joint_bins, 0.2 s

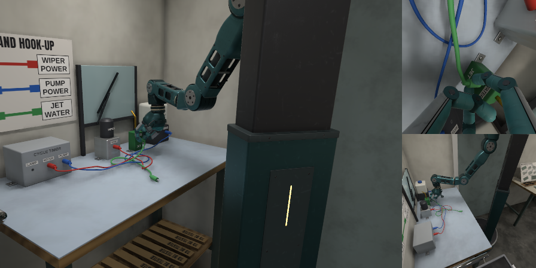R joints -23 28 71 0 -106 -15, 546 226 52, 42 36 -84, 66 51 55, 22, tips 0 29 104, 13 7 150, -12 7 150. Torso joints 726. Base. Camera -666 397 391, 91 -33 -24, -33 -94 5

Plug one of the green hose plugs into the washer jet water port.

128 128 127 128 128 128 12 128 128 128 128 128 128 128 128 128 128 128 128 128
